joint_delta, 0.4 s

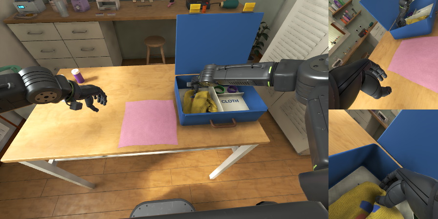R joints 95 37 -122 84 57 -39 71, 640 -202 36, 2 0 -100, 100 1 2, 21, tips 12 23 104, 18 56 105, 3 56 105, -10 57 102, -23 58 92. L joints 111 68 -118 124 72 -46 34, 478 212 143, 0 0 -100, -87 49 0, 23, tips 12 -22 104, 17 -57 105, 3 -57 105, -10 -57 102, -24 -59 92. Torso joints 678. Base. Camera 129 -5 542, 62 -5 -79, -8 -100 0

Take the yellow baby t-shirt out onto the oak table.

R531515507524519487473504t500497500i500502500m500502500r500503500l500502500 L500500500500500500500499t500500500l500501500 B500500500
